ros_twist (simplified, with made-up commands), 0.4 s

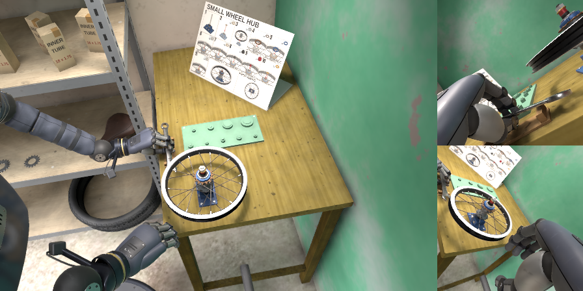R 344 31 192, 18 19 -97, 69 68 26, 40, tips 15 20 124, 21 75 125, 4 74 126, -12 75 122, -27 77 109. L 380 441 24, 77 2 -64, -64 -2 -77, 0, tips 14 -43 122, 23 -54 124, 6 -54 124, -10 -43 56, -22 -42 51. Base. Camera 475 -289 897, 6 63 -77, 98 -17 -6

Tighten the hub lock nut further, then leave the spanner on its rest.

right_twist: {linear: {x: 0.000, y: 0.000, z: 0.000}, angular: {x: 0.00, y: 0.00, z: 0.00}}
right_gripper: {position: 0.040}
right_thumb: {thumb_x: 0.000, thumb_y: 0.000, thumb_z: 0.000}
right_index: {index_x: 0.000, index_y: 0.000, index_z: 0.000}
right_middle: {middle_x: 0.000, middle_y: 0.000, middle_z: 0.000}
right_ring: {ring_x: 0.000, ring_y: 0.000, ring_z: 0.000}
right_little: {little_x: 0.000, little_y: 0.000, little_z: 0.000}
left_twist: {linear: {x: 0.002, y: 0.002, z: -0.003}, angular: {x: 0.00, y: 0.17, z: 0.00}}
left_gripper: {position: 0.000}
left_thumb: {thumb_x: 0.000, thumb_y: 0.000, thumb_z: 0.000}
left_index: {index_x: 0.000, index_y: 0.000, index_z: 0.000}
left_middle: {middle_x: 0.000, middle_y: 0.006, middle_z: 0.000}
left_ring: {ring_x: 0.000, ring_y: 0.000, ring_z: 0.000}
left_little: {little_x: 0.000, little_y: 0.000, little_z: 0.000}
cmd_vel: {linear: {x: 0.000, y: 0.000}, angular: {z: 0.000}}
